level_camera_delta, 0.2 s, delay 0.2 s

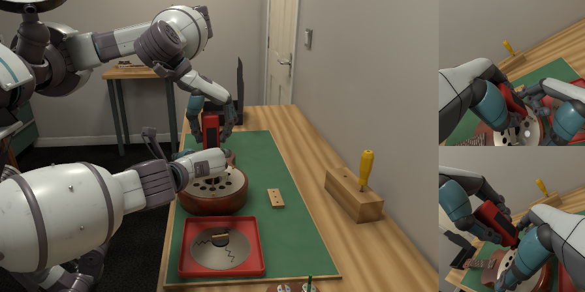R -52 376 738, -13 34 93, 99 1 13, 80, tips 21 -10 153, 22 126 154, 9 54 93. L -26 322 746, -1 100 -1, -99 -1 -16, 36, tips 21 -27 153, 29 -83 155, 6 -84 154. Base. Camera 585, -1 43 90, 100 2 0

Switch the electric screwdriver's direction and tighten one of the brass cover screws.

R486500497500500500499t500500500i500500501m500500499 L499498500500500500485t502472493i501517495m500509497 B500500500
